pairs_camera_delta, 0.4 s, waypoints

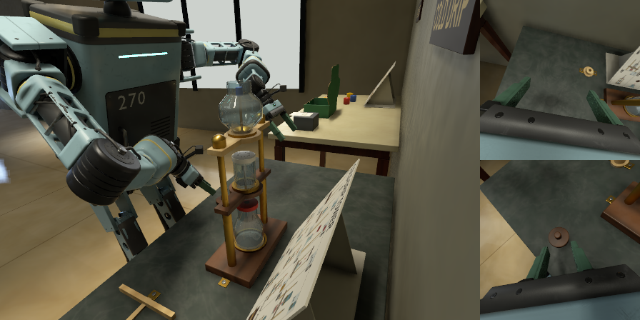R -106 97 908, 62 56 55, 45 32 -83, 42. L 173 -101 958, 61 79 -2, -51 37 -77, 110. Base. Camera 519, -7 -92 -39

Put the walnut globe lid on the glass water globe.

R: position x=+43 y=+30 z=+41 rotation rx=-0.3 ry=-0.5 rz=-0.4 | L: position x=+0 y=+0 z=+0
